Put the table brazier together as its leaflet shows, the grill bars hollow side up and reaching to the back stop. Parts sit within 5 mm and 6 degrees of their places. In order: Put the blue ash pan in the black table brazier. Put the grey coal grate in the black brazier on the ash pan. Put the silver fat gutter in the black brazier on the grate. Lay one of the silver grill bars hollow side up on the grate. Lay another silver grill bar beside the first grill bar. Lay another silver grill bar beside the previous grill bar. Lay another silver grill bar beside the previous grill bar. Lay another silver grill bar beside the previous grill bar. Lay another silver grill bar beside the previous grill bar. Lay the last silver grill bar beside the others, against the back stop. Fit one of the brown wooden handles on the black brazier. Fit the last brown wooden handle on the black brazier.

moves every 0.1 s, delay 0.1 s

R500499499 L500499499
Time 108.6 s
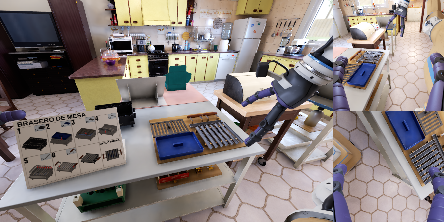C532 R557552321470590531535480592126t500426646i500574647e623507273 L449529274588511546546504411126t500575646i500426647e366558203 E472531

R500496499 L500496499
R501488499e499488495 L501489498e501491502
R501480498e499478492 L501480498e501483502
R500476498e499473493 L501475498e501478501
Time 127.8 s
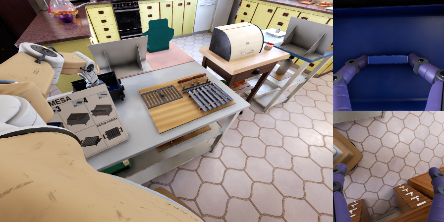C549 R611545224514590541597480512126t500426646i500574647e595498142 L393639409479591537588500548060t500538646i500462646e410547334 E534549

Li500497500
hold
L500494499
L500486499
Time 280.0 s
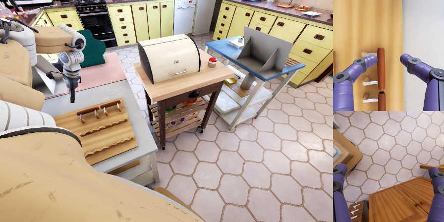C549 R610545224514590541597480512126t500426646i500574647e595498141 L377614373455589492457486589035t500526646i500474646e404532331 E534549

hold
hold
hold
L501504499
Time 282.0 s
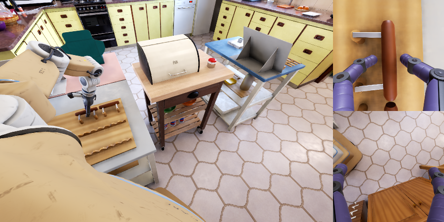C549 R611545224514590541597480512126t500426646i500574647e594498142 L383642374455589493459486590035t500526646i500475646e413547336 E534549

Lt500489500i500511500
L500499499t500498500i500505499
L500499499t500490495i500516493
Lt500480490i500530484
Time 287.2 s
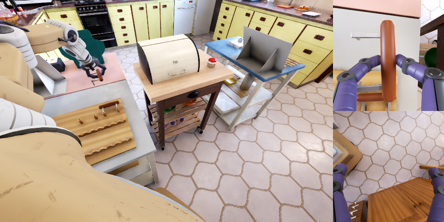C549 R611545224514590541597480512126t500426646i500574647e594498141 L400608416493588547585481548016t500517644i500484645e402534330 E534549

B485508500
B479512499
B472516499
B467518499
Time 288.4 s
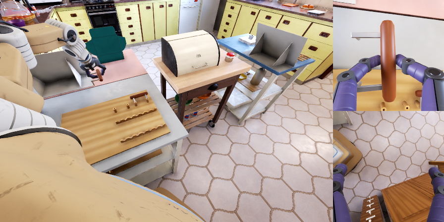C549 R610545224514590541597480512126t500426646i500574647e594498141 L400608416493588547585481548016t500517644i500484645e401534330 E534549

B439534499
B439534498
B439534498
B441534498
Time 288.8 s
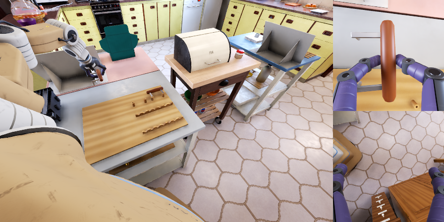C549 R611545224514590541597480512126t500426646i500574647e598498143 L400608416493588547585481548016t500517644i500484645e405534331 E534549

B443532499
B446531499
B448529499
B453526498
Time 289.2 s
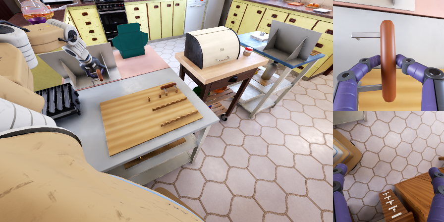C549 R611545224514590541597479512126t500426646i500574647e598498143 L401608416493588547585481548016t500517644i500484645e405534331 E534549

B458524499
B463521499
B469518499
B475514499
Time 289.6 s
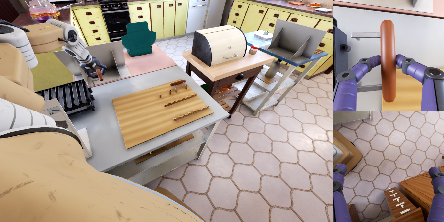C549 R611545224514590541597479512126t500426646i500574647e597498143 L401608416494588547585481548016t500517644i500484645e404534331 E534549

B480511499
B487507500
B494504500
hold
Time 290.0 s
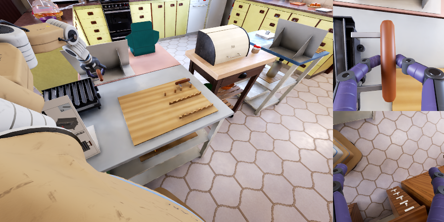C549 R611545224514590541597479512126t500426646i500574647e596498142 L401608416494588547585481548016t500517644i500484645e403534331 E534549

hold
hold
hold
hold
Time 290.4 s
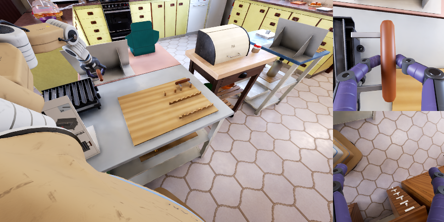C549 R611545224514590541597480512126t500426646i500574647e594498141 L400608416493588547585481548016t500517644i500484645e401534330 E534549

Lt500476488
hold
hold
hold
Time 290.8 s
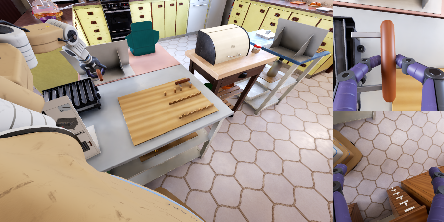C549 R611545224514590541597480512126t500426646i500574647e594498141 L400608416493588547585481548016t500517644i500484645e401534330 E534549

hold
L501504496
L502512493
L503519491499500500500
L502523491
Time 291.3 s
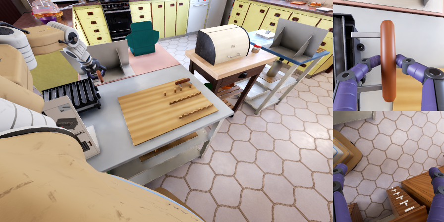C549 R611545224514590541597480512126t500426646i500574647e594498141 L401611415493588547585481548016t500517644i500484645e401535329 E534549

L501520494
L499514496
L499507497500500500500
hold
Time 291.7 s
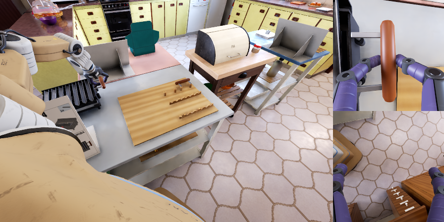C549 R611545224514590541597480512126t500426646i500574647e594498141 L401620413493589546585481549016t500517644i500484645e400538329 E534549

hold
hold
L500499499
L500501499
L501502499
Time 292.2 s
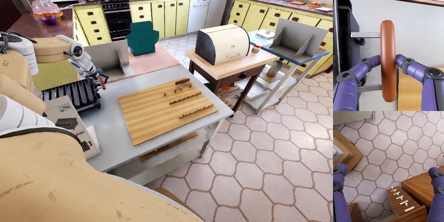C549 R611545224514590541597480512126t500426646i500574647e594498142 L401621412493589546585481549016t500517644i500484645e401538329 E534549

L501501498
L500501498
L499501498
L500501499
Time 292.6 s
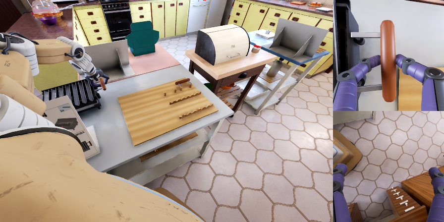C549 R611545224514590541597480512126t500426646i500574647e594498142 L401623412493589545585482549016t500517644i500484645e401539330 E534549

L500502499
L501503499
L500503498
L500503498
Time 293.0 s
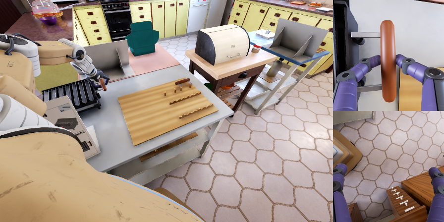C549 R611545224514590541597480512126t500426646i500574647e594498141 L401624413493589545585482549016t500517644i500484645e401540330 E534549

L500503498
L501503499
L501504499
L501504499
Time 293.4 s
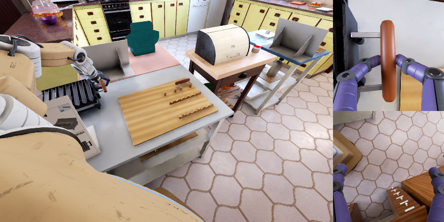C549 R611545224514590541597480512126t500426646i500574647e594498142 L401627412493589545585482549016t500517644i500484645e402540330 E534549

L500503498
L500502498
hold
hold
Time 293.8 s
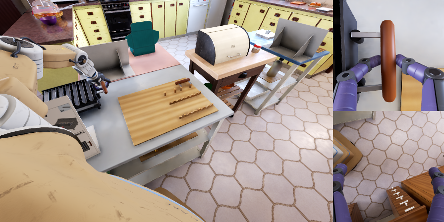C549 R611545224514590541597480512126t500426646i500574647e594498142 L401629412493589545585482549016t500517644i500484645e403541331 E534549

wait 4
L499497499
hold
hold
hold
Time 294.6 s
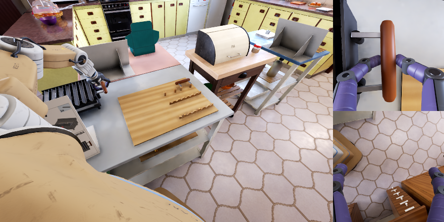C549 R611545224514590541597480512126t500426646i500574647e594498141 L401629412493589546585481549016t500517644i500484645e403541331 E534549

Lt500487495i500521491
Lt500501500i500501500
L501498499t500502500i500498500
L502498499t500503500i500497500
L502494499
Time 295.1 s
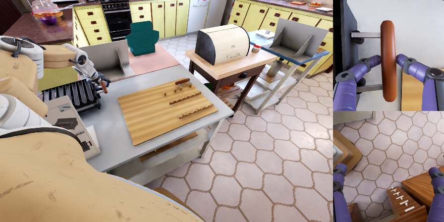C549 R611545224514590541597480512126t500426646i500574647e594498142 L401629413493589546585481549021t500519645i500481646e403541331 E534549

L502486499
L501477499t500499500
L501469498
L506469494500497498500t500503500i500496500
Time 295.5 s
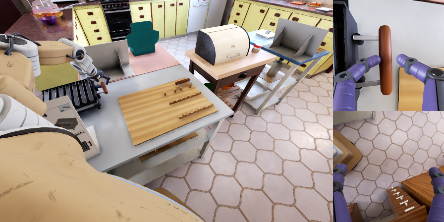C549 R611545224514590541597480512126t500426646i500574647e594498141 L401622413493589546585481549024t500520645i500480646e401540330 E534549

L515476487500492494500t500505501i500495501
L522487481499488490500t500505501
L526497479498486488500t500503501
L527503480498485487500i500498500
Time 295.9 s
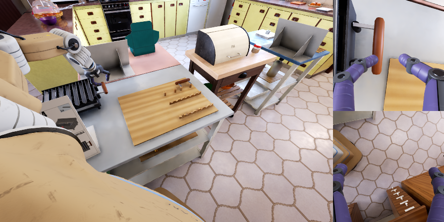C549 R611545224514590541597480512126t500426646i500574647e594498142 L409615407497590544575472561033t500525646i500475647e396537325 E534549

L527505481498484487500t500501500
L526505483497485487500
L523506485497485487500
L522506488497485487500
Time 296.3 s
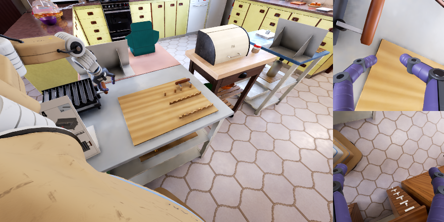C549 R611545224514590541597480512126t500426646i500574647e594498142 L419617401503591542556464574035t500526646i500474647e394538324 E534549

L521506490497485487500
L521506492496485487500
L520506494496485488500
L519506497496485488500
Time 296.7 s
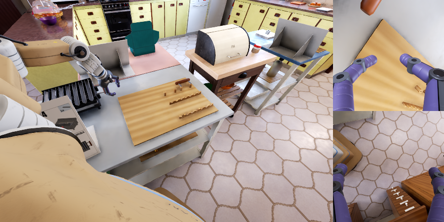C549 R611545224514590541597480512126t500426646i500574647e594498142 L428621397511591539531460586035t500526646i500474647e395539325 E534549

L518506499495485488500
L517507501495484488500
L515507503495484489500
L514508505495485489500
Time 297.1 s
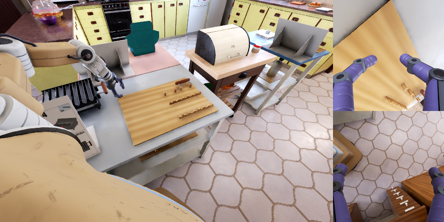C549 R611545224514590541597480512126t500426646i500574647e594498142 L435624397517592536504463593035t500526646i500474647e398539327 E534549

L513508507494485489500
L512508509494485489500
L511507512494485489500
L510507513494485489500
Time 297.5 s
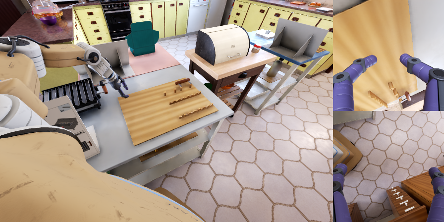C549 R611545224514590541597480512126t500426646i500574647e594498142 L440628401524591532479472594035t500526646i500474647e403541331 E534549

L508507513494487491500
L506506511495489493500
L504503508497492495500
L502501504499495497500
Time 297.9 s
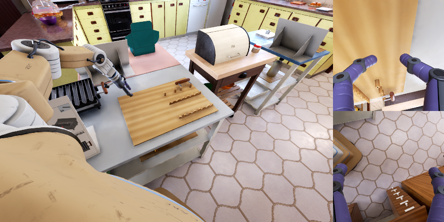C549 R611545224514590541597480512126t500426646i500574647e594498141 L444632406530591529460484590035t500526646i500474647e410545335 E534549

L501499501
hold
L500498499500500500500
hold
hold
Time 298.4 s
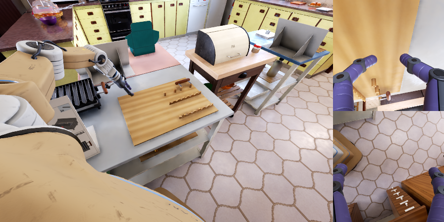C549 R610545224514590541597480512126t500426646i500574647e594498141 L444632407531590530457485589035t500526646i500474647e412546336 E534549

B501499500
B506497500
B512493500
B519489500
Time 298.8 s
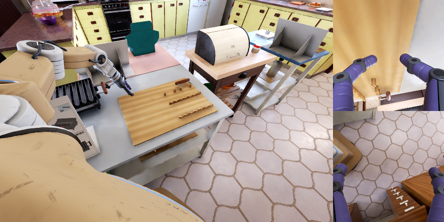C549 R611545224514590541597479512126t500426646i500574647e595498142 L444632407531590530457485589035t500526646i500474647e413546336 E534549

B525485500
B531481501
B536478501
B542475500
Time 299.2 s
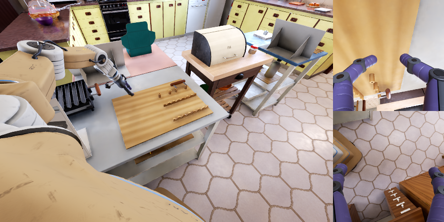C549 R611545224514590541597479512126t500426646i500574647e595498142 L444632407531590530457485589035t500526646i500474647e413546336 E534549

B545474500
B549471500
B551470501
B553469501
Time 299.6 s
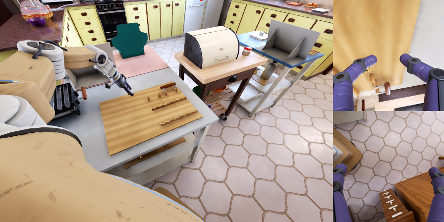C549 R611545224514590541597479512126t500426646i500574647e598498143 L444632407531590530457486589035t500526646i500474647e416546337 E534549

B552469500
B553468500
B552469501
B549471501
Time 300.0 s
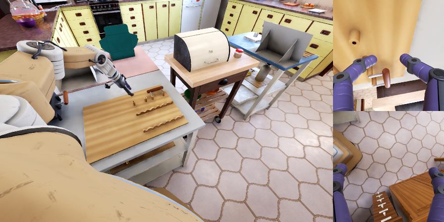C549 R611545224514590541597479512126t500426646i500574647e594498142 L444632407531590530457485589035t500526646i500474647e412546336 E534549

B546472500
B542475500
B539477500
L500499499 B533481500
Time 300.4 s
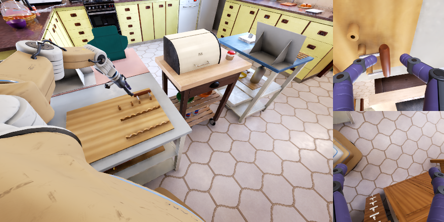C549 R610545224514590541597480512126t500426646i500574647e594498141 L444632407531590530457485589035t500526646i500474647e411545336 E534549

B526484500
B520488501
B515491501
B508496500
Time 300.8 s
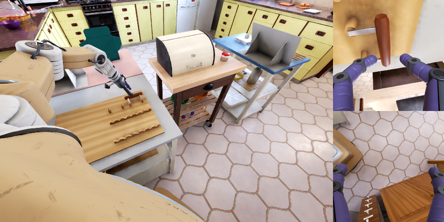C549 R610545224514590541597480512126t500426646i500574647e594498141 L443632407531590530457485589035t500526646i500474647e411545336 E534549

hold
hold
hold
hold
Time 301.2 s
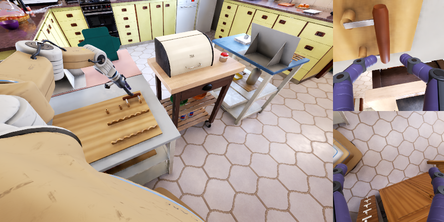C549 R610545224514590541597480512126t500426646i500574647e594498141 L444632407531590530457485589035t500526646i500474647e412545336 E534549

hold
hold
hold
L500499498
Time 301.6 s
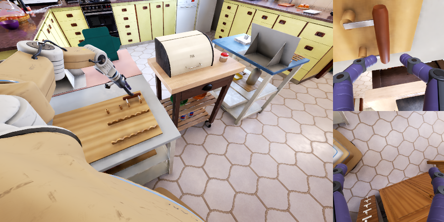C549 R611545224514590541597480512126t500426646i500574647e594498141 L444632407531590530457485589035t500526646i500474647e412546336 E534549

L499504497
L499510496
L499515496
L500517497
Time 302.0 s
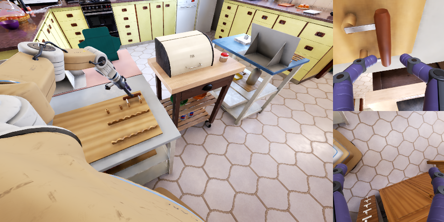C549 R611545224514590541597480512126t500426646i500574647e594498141 L444635407531590530457485589035t500526646i500474647e412547336 E534549

L500514498
L499510498500500500500
L500505498
L500501499
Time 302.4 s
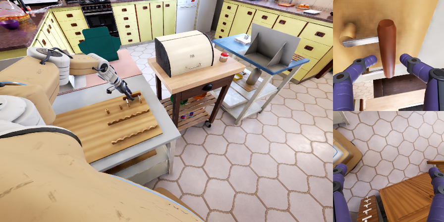C549 R611545224514590541597480512126t500426646i500574647e594498141 L443642406531591529457486589035t500526646i500474647e414551336 E534549

hold
Lt500494500i500506500
Lt500488500i500512500
Lt500489500i500512500
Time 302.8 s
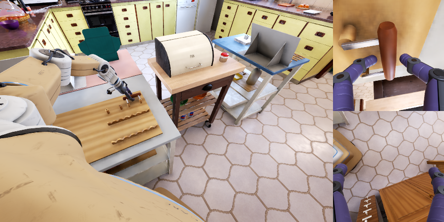C549 R611545224514590541597480512126t500426646i500574647e594498141 L444642406531591529457486589029t500523646i500477647e414551336 E534549

Lt500494498i500510497
Lt500486493i500521490
Lt500476487i500534480
Lt500474486i500536478
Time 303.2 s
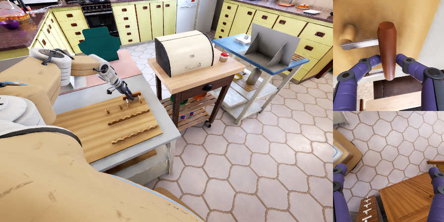C549 R611545224514590541597480512126t500426646i500574647e594498141 L444642406531591529457486589018t500518646i500483646e414551336 E534549

Lt500473486i500538478
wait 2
L500491498
L500483498
L500476498
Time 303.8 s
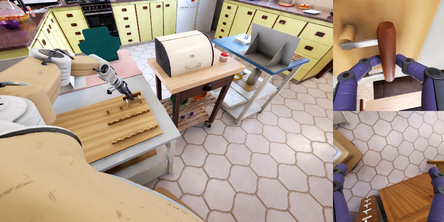C549 R610545224514590541597480512126t500426646i500574647e594498141 L443640406531590530457485589016t500516645i500483646e413549336 E534549

L500473498
L498469498499498500500
L494467499498495500500
L488472498497489501500
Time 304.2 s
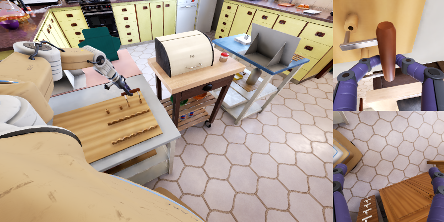C549 R610545224514590541597480512126t500426646i500574647e594498141 L443629406530591530455486588016t500516645i500483646e409543335 E534549

L482479497496484502500
L478485497495481502500
L478488498495481502500
L478489498496480503500
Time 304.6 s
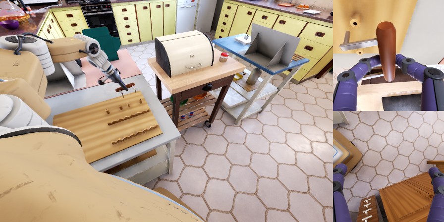C549 R611545224514590541597480512126t500426646i500574647e594498141 L436623405523593530439489579016t500516645i500483646e407541333 E534549

L478489497497480503500
L478489497497480503500
L478489497497481502500
L478490497498480502500
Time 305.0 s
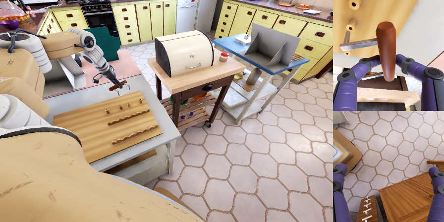C549 R611545224514590541597480512126t500426646i500574647e594498141 L425618405509595530418490556016t500516645i500483646e406539333 E534549

L477491497499480503500
L477491497500480503500
L478491497500480503500
L478491497501479503500
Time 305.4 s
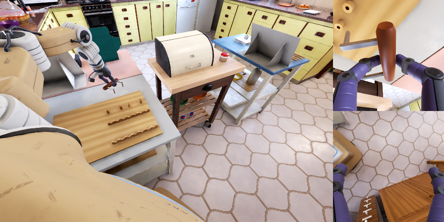C549 R611545224514590541597480512126t500426646i500574647e594498141 L417616404499595530407489535016t500516645i500483646e405538332 E534549

L479491497501479503500
L478491496501480502500
L478491497502480502500
L478492497503480503500
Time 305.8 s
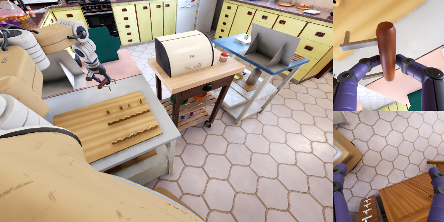C549 R611545224514590541597480512126t500426646i500574647e594498141 L407613404488595529401485506016t500516645i500483646e405537332 E534549

L478493497503480503500
L478493497504480503500
L478493497505481503500
L480494497505482503500
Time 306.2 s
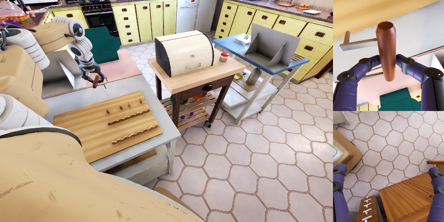C549 R611545224514590541597480512126t500426646i500574647e594498141 L398610403476593528404483477016t500516645i500483646e405537332 E534549

L482495497504485503500
L487495498503488503500t500474487i500538477
L491496498502492502500
L496497498501496501500
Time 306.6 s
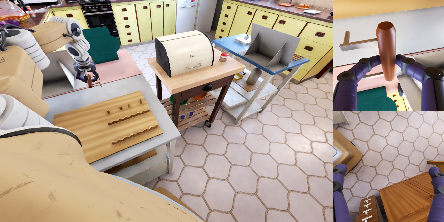C549 R611545224514590541597479512126t500426646i500574647e594498142 L390609402467590527413481455016t500516645i500483646e405537332 E534549

hold
hold
hold
B499501500
B496502500
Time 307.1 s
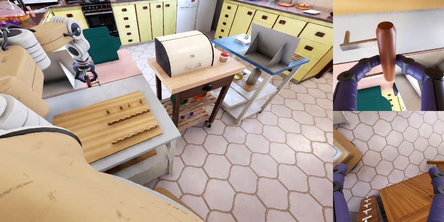C549 R611545224514590541597480512126t500426646i500574647e594498141 L389609402465590526414481452016t500516645i500483646e406537333 E534549

B490505500
B485509500
B480512499
B474514499
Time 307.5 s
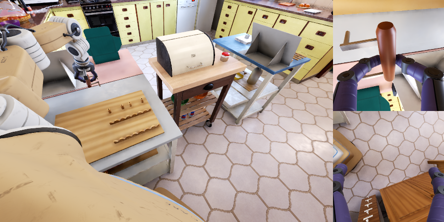C549 R610545224514590541597480512126t500426646i500574647e593498141 L388608402465590526414480452016t500516645i500483646e404537332 E534549

B469517500
B465520500
L500498499 B460523499
B455526499
